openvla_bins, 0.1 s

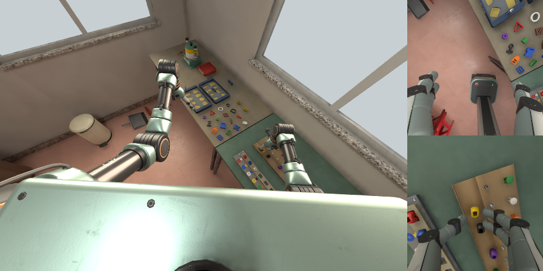R 391 84 857, 5 45 89, 95 -28 9, 26, tips 0 -22 145, 12 22 147, -12 21 146. L -137 -156 750, 0 47 88, 100 5 -2, 126, tips 0 75 145, 12 -74 147, -12 -74 147. Base. Camera 852, 0 -47 -88

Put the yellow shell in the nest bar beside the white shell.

129 129 131 128 128 128 54 128 128 128 128 128 128 128 128 128 128 128 128 128 128 128 255 128 128 128 128 128 128 128 128 128 128 128 128
